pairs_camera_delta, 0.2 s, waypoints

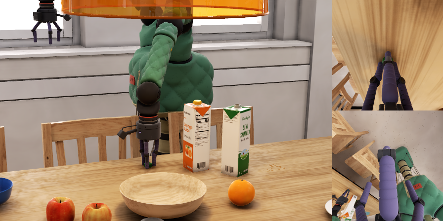R -510 -294 2395, -1 97 24, -36 -22 91, 102. L -61 179 1889, -1 97 24, 76 16 -63, 26. Camera 1372, 1 -97 -23

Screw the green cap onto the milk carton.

R: position x=+0 y=+0 z=+0 rotation rx=-0.1 ry=+0.0 rz=+0.0 | L: position x=+0 y=-52 z=-14 rotation rx=-0.1 ry=+0.0 rz=+0.0 grip=-26
